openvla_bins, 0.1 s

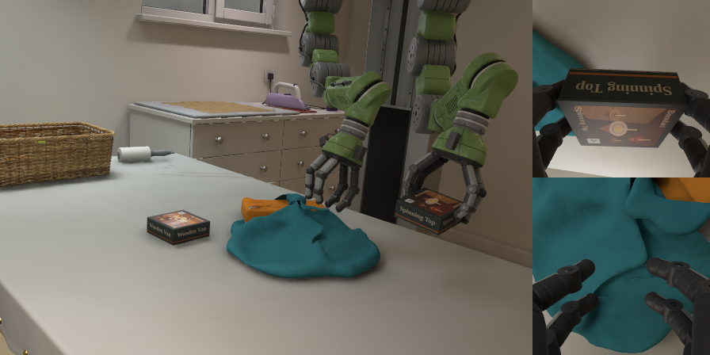R 129 48 1119, -38 93 1, 75 30 59, 46, tips 18 -31 146, 18 31 147, -18 31 146, -18 -31 146. L 320 52 964, -36 93 8, 68 32 -66, 86, tips 18 52 146, 18 -50 146, -18 -51 147, -18 52 146. Camera 1123, 7 -97 -23

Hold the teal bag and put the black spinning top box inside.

128 128 128 128 128 128 93 128 128 128 128 128 128 128 128 128 128 128 128 128 128 128 128 128 128 145 128 128 128 128 128 128 128 128 128 128 128 128
